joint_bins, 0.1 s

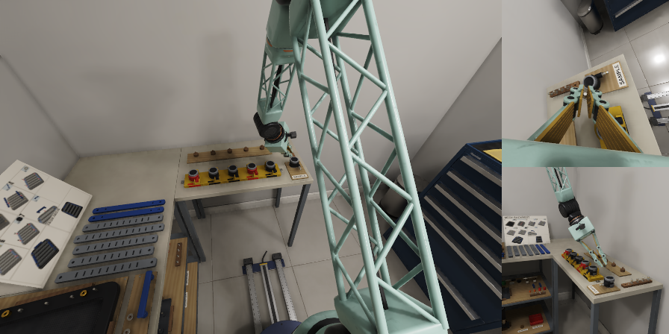R joints -2 43 116 -97 30 30, 841 -146 125, 37 -49 -79, -77 30 -56, 9. Torso joints 145. Base. Camera 62 196 780, 72 -13 -68, -17 -99 0

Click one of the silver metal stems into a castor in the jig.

127 126 135 112 129 156 0 128 128 128 128
